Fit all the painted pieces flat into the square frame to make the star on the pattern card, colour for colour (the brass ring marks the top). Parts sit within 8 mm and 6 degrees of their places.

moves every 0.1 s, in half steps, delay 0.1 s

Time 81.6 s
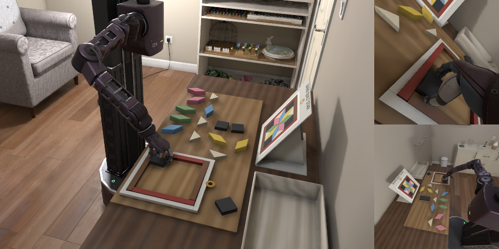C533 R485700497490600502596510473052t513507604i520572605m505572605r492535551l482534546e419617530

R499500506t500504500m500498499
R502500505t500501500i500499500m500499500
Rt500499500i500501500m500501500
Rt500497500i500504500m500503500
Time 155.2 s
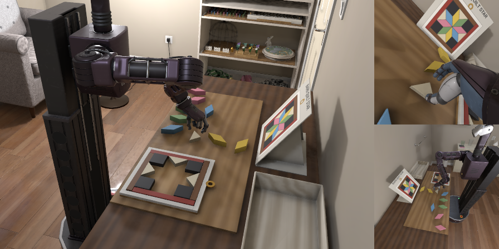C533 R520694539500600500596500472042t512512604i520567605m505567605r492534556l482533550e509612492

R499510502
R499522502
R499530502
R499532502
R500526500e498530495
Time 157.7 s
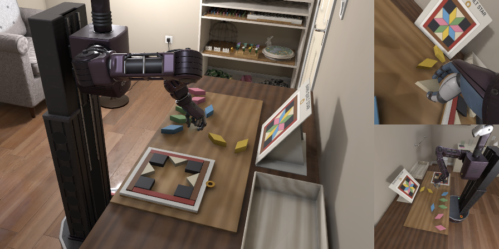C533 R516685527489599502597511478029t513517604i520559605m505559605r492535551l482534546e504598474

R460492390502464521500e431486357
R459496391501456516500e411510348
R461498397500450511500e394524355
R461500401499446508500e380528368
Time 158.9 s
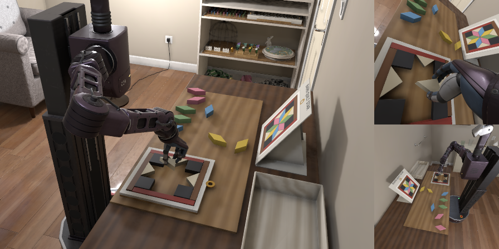C533 R495685470486598484563522574029t513517604i520559605m505559605r492535551l482534546e442611418

R477528444506442496500
R482534457506452496500
R489534471506468496500
R495530487503484499500
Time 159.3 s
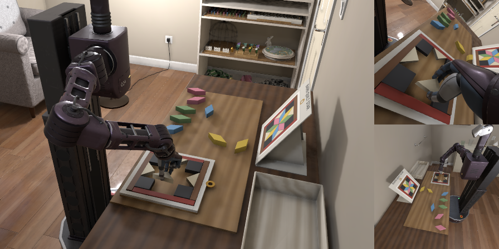C533 R491691460495599485533516593029t513517604i520559605m505559605r492535551l482534546e436614418

R497520497500494500500
hold
hold
hold
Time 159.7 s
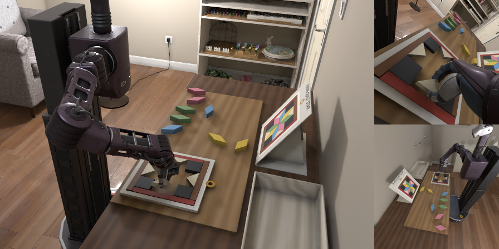C533 R491694458496599486529515595029t513517604i520559605m505559605r492535551l482534546e437615418

hold
R501500503
R503500503
hold
hold
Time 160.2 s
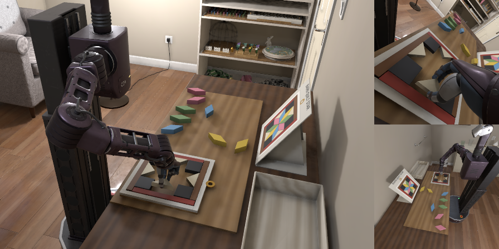C533 R491695459496599486529515595029t513517604i520559605m505559605r492535551l482534546e437615418

hold
R497502501501498498500
R495506498502498496500
R496514498
R497522501
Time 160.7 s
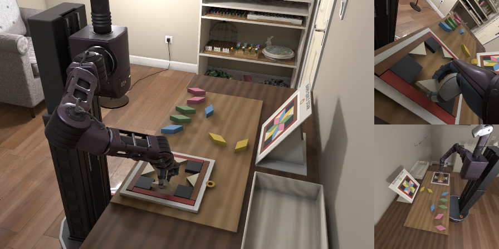C533 R491696458497599486528514595029t513517604i520559605m505559605r492535551l482534546e436616418

R498522504
R499516502
R499510502
R501506503
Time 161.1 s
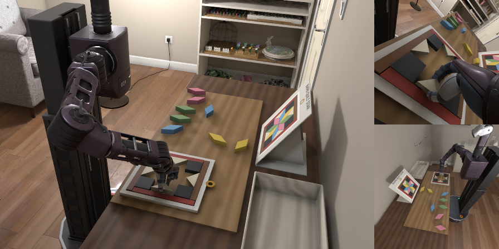C533 R491700458497599486528514595029t513517604i520559605m505559605r492535551l482534546e438616418

R500502500
R499502497t500504500m500498500
Rt500501500i500499500m500499500
Rt500499500i500501500m500501500
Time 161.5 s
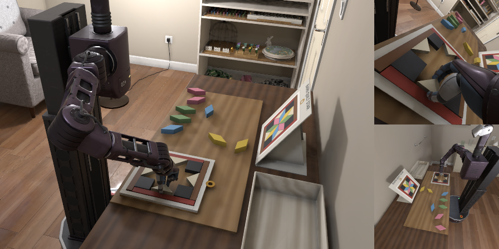C533 R491700458497599486528514595030t512517604i520560606m505559606r492535551l482534546e438617418

Rt500497500i500503500m500503500
Rt500497500i500504500m500503500
hold
Rt500498500i500501500
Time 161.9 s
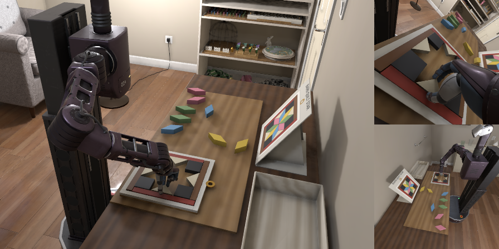C533 R490700458497599486528514595037t512514604i520563606m505563606r492535551l482534546e438617418

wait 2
R499498497
R497498492
R497500492t500501500i500501500m500502500r500500501l500500501
R498500495
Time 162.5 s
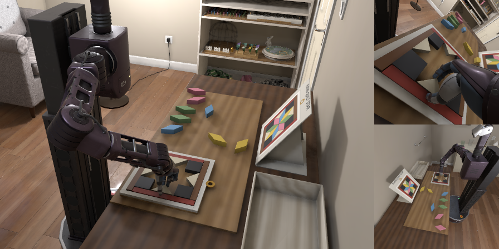C533 R490700456497599486528514595037t512513604i520563606m505563606r492535551l482534546e437617418

R501500503
R501498507m500500499r500499501l500500501
R501498507
Rr500500501
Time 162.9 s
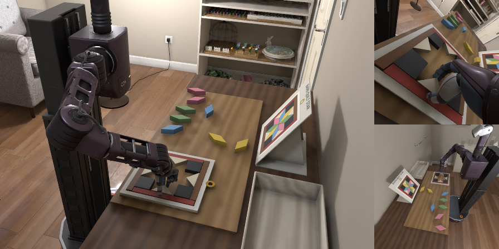C533 R490700457497599486528514595037t512514604i520565606m505564605r492534552l482534547e437617418

Rr500500502l501499502
hold
hold
R500490504502500501500r500500501l500500501e500490500
R502478505502502501500e494488499
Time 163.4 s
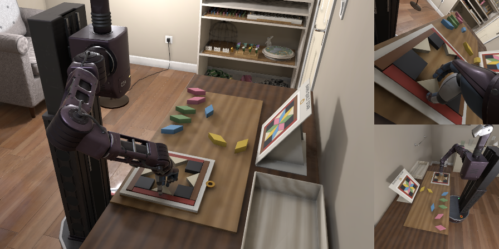C533 R490699457497599487528513595037t512514604i520564606m505564605r492534555l482533549e437616418

R502464505e485492500
R499460502
R499470502
hold
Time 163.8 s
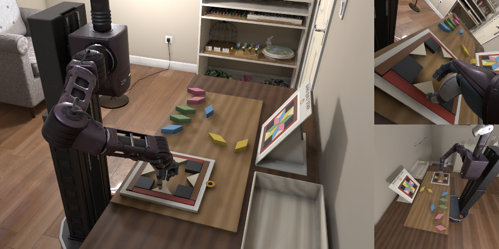C533 R490693457497599487529513595037t512514604i520564606m505564605r492534555l482533550e434615418

hold
hold
Ri499501500m500499500
Rt500494501i498507501m500492497
Rt500485501i496516501m499477482
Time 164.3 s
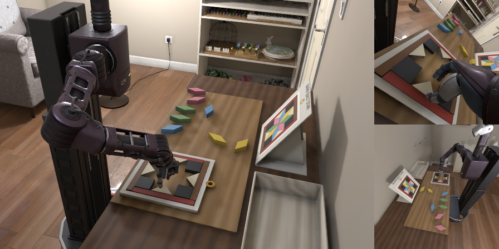C533 R490693457497599487529513595037t512514604i520565606m505564605r492534555l482533550e434615418

Rt500479500i495521499m500476469
Rt501481498i495517497m501482465
Rt500488498m501493478
hold
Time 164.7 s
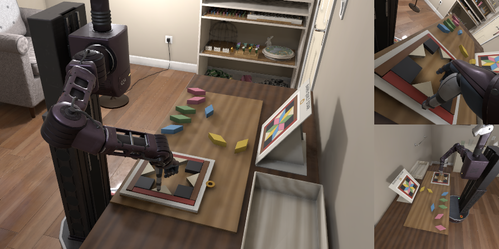C533 R490693457497599487529513595057t513493604i514587605m505538571r492534555l482533550e434615418

Rm500499495
Rm500500496
R500492504t500516501i499489501
R501480512
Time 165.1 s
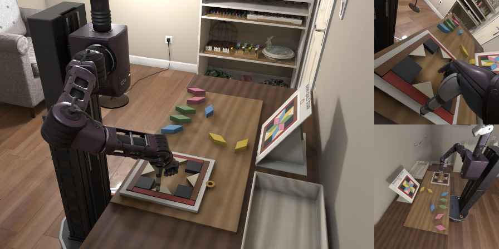C533 R490693457497599487529513595060t512490603i513589604m505536563r492534555l482533550e434615418

R506470536500496500500t500514501i499488501
R511466573502494501500t500503500i500496500
R515472601502492501500t500504500i500493500m500500499r500500499l500500499
R517484613503490499500t500504500i500496500m501500500r500500501l501500500
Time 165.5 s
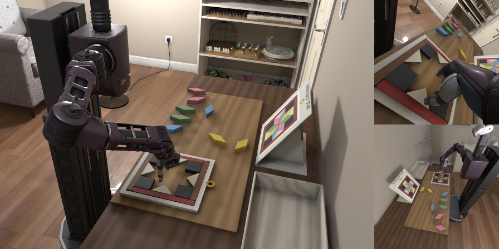C533 R492687467497599488526513596038t513505605i512575605m505537562r492534555l482533550e440614418

R517494618504490500500i500495500
R515498617504490500500r500500501e604500527
R515500617504490500500t500503500i500495500m500500498r500500498l500500499
R515500617505490498500t501500500i500498500m499500500r500500499l499500500
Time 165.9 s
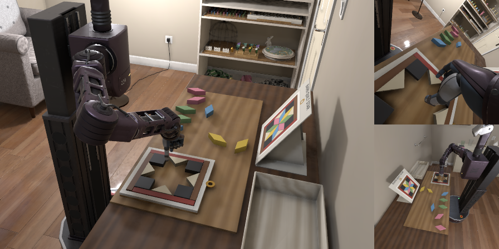C533 R495685490498599489519511598031t512509605i512570605m506536562r492534556l483533550e461614424

R516500615505490498500t500504500i500495500m499500498r500500498l500500499
R515500617503490499500t500499500i500501500m500500501r500500501l500500501
R516500615503490499500i500502500m500500501e598518575
R518500616504492500500e589518580
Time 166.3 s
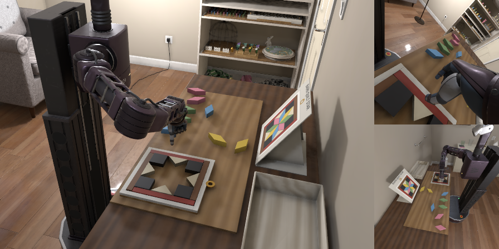C533 R498686514499600491512509599028t513511605i512567605m505536561r492534555l482533550e482618437

R518500616505492498500e579522587
R515500617505490498500
R516500615503490499500
R516500615503490499500
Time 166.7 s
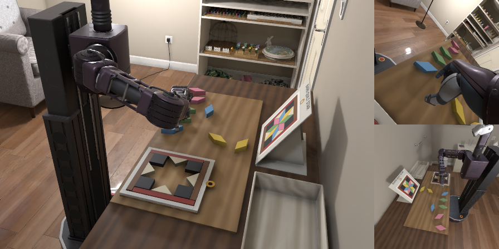C533 R501686538500600494505506600031t513509605i512569605m505536562r492534555l482533550e498622457

R518500616504490500500
R518500616504490500500
R518500616504492500500e531508606
R517500618503490497500e523510609
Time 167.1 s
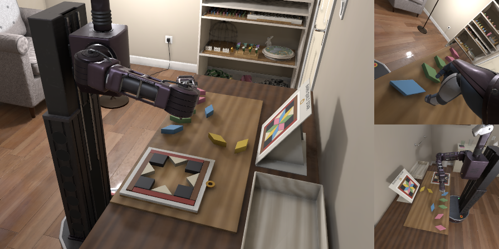C533 R504686561499600496498504600031t513509605i512569605m505536562r492534556l482533550e506625478

R518504616503490497500e507538604
R517508613504490500500e491568601
R515516601504492500500e478578591
R513526578503494499500e472572577
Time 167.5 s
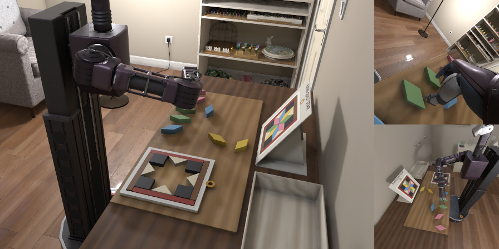C533 R507687585499600498491501600031t513509605i512569605m505536562r492534556l482533550e505636499

R509530552e473554554
R505528527501498498500
R502520510
hold
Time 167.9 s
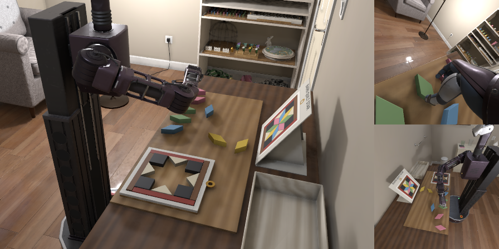C533 R509692595499600499489501599031t513509605i512569605m505536562r492534556l482533550e501643507

R500504500
hold
hold
hold
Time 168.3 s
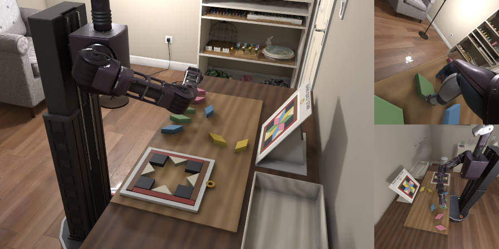C533 R509693595500600499489501599031t513509605i512569605m505536562r492534556l482533550e501643507

hold
hold
R499500497
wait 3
R498508504
R498516505501500498500e489522506
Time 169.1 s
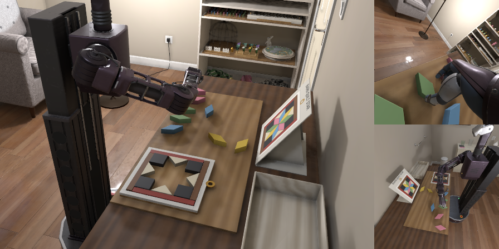C533 R509693594500600499489501599031t513509605i512569605m505536562r492534556l482533550e501644507

R498526505e482534505
R499532502e482532505
R500528500
R498518499t500505500i500495500
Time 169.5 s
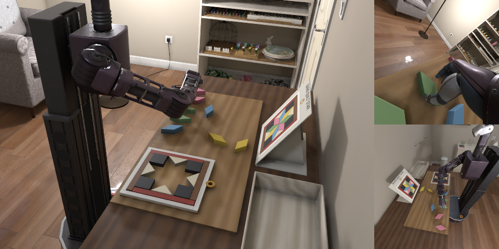C533 R509698595500600500489500599031t513509605i512569605m505536562r492534556l482533550e498649508

R497510501
R499508502t500505500i500495500
R499506502t500504500i500495500
R500502500t500504500i500495500
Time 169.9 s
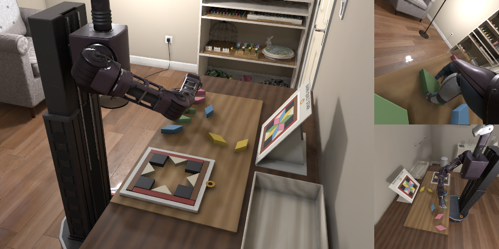C533 R509701595500600500489500599024t513514605i512564605m505536562r492534556l482533550e497650509

Rt500499500i500497500
Rt500504499i501495499m500500499r500500499l500500499
Rm500500498r500500498l500500498
Rt501507499m500500497
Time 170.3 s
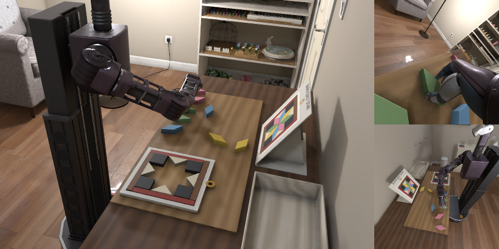C533 R509701595501600500489500599022t513514605i513562605m505536561r492534555l482533549e497650509

Rr500500498l501500498
R498496499m500500498r500500498
R498488499t500505500i500495500m500500498r500500498l500501498
R499478502
R499470502
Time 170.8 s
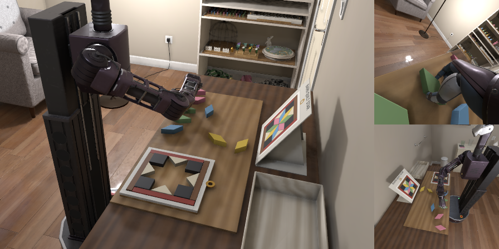C533 R509700595501600500489500599022t513515605i513563605m505537558r492534552l482533547e497649508

R500454491
R499430473500502500500
R496426446502506501500
R494448416500508500500
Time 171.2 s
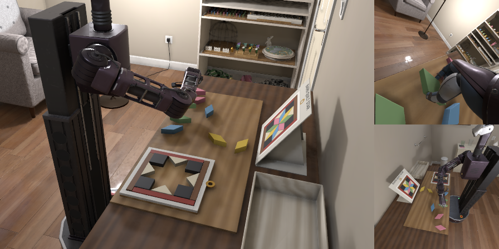C533 R509691593501600500489500599022t513515605i512563606m505536558r492534552l482534546e500646505

R495472395499510502500
R494490387499510502500e492494387
R495498386499510502500
R495500386499510502500
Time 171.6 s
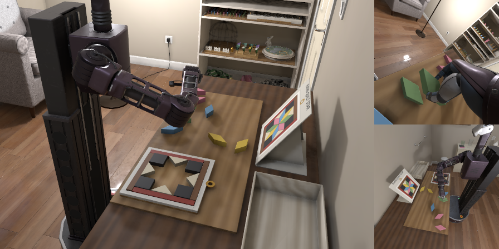C533 R508683571501600501497499600022t513515605i512563606m505536558r492534552l482534546e500643479

R494500387499510502500
R493502385500510500500
R492502387500510500500
R492502387499510502500
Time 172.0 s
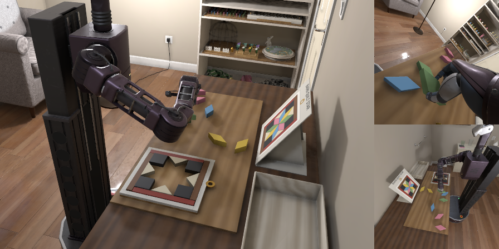C533 R508683550501600501503499600022t513515605i512563606m505536558r492534552l482534546e494643462

R494502387499510502500
R494502387497510501500
R494500387497512501500
R493500389500512500500e418466423
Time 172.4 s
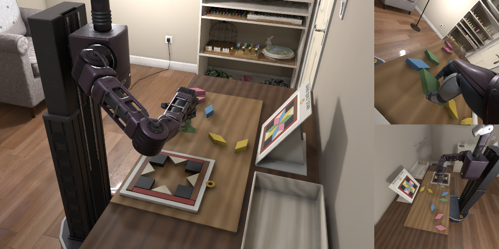C533 R507683524501600501511499599022t513515605i512563606m505536558r492534552l482534546e476638438

R493500389500510500500
R494500387500510500500
R496500388497510501500
R495502390497510501500
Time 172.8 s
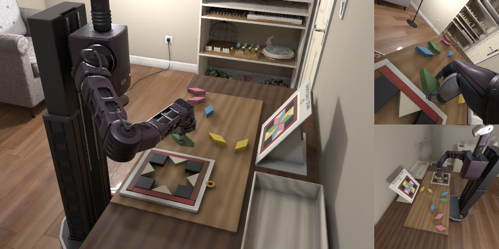C533 R506683501501600501519499598022t513515605i512563606m505536558r492534552l482534546e459631426

R495504390499510502500
R495510390500510500500
R496518402500510500500
R496528421498508499500
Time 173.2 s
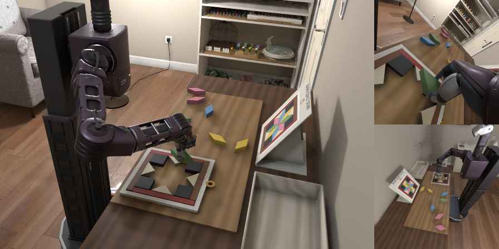C533 R505685478501600501526499597022t513515605i512563606m505536558r492534552l482534546e445627421

R496532450
R499528473
R501518492
hold
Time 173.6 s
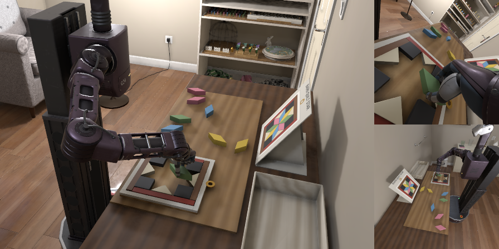C533 R505691468501600501529499596022t513515605i512563606m505536558r492534552l482534546e443627420

hold
R499500502500502500500
hold
hold
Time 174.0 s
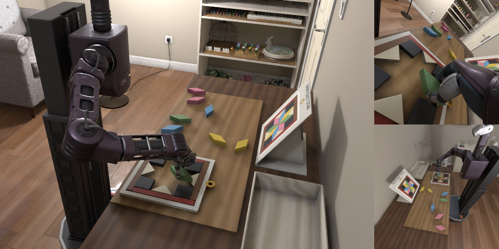C533 R505691468501600500529499596022t513515605i512563606m505536558r492534552l482534546e443627420

hold
hold
R498498504
R500498504
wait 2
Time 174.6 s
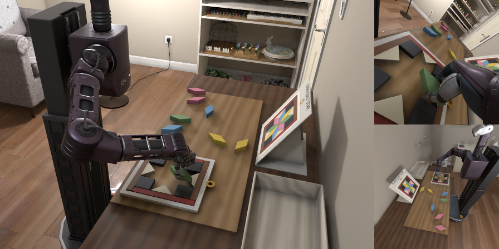C533 R505691469501600501529499596022t513515605i512563606m505536558r492534552l482534546e443627420

hold
R502502501500498500500
R502506501497496501500
R502518501
R499530502
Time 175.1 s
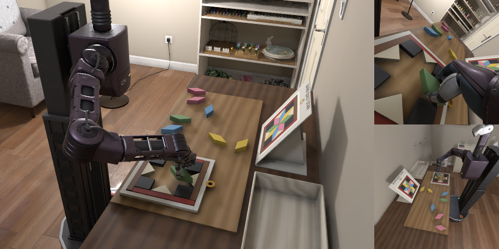C533 R505693468501600499528500596022t513515605i512563606m505536558r492534552l482534546e444628421

R499528502
R499520502
R499512502
R501510503
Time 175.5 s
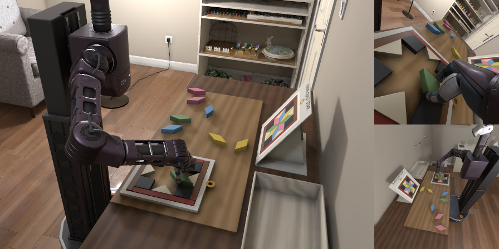C533 R505698468501600500528500596022t513515605i512563606m505536558r492534552l482534546e444630421

R504506500
R506504496e506496501
hold
R503500499
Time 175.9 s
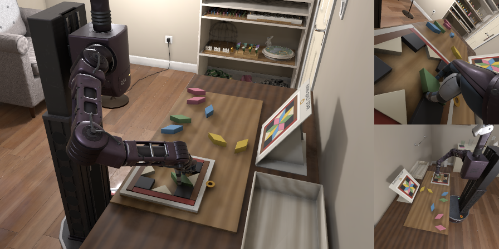C533 R506699468501600499528500596022t513515605i512563606m505536558r492534552l482534546e445630421

hold
hold
R501500503501500498500
R501502503t500503499i501496499
R501502503501498498500t500501500i500499500
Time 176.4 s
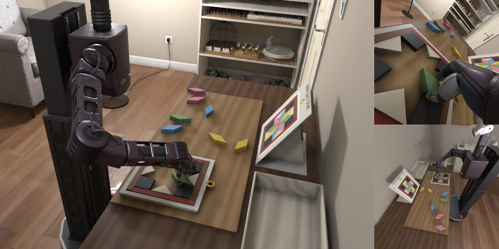C533 R506698468502600500528500596022t513515605i513563606m505536558r492534552l482534546e445630421

Rt500499500i500501500
Rt500497500i500504500
Rt499495500i500505500
hold
